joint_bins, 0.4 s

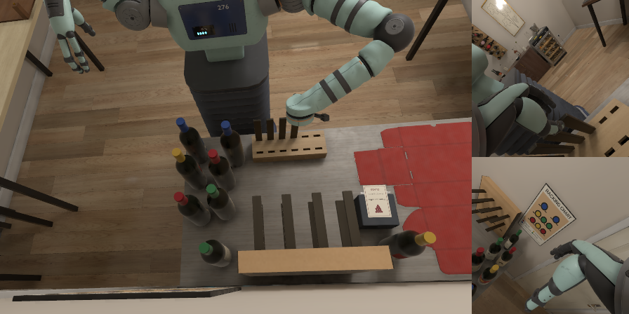R joints 11 143 31 106 157 -86 64, 329 -237 686, 0 0 -100, 100 0 0, 81, tips 13 -10 103, 18 89 104, 3 90 105. L joints 74 68 -94 119 143 -98 -92, 261 242 240, 0 0 -100, 100 -1 0, 26, tips 13 -20 105, 18 -58 105, 3 -58 105. Torso joints 405. Base. Camera 797 129 1140, -39 -10 -91, 2 99 -12

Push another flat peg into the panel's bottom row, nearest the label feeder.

128 128 128 128 128 128 128 255 128 128 128 128 128 128 128 128 128 116 120 128 120 115 134 124 82 128 128 128 128 128 128 128 128 128 128 128 128 128
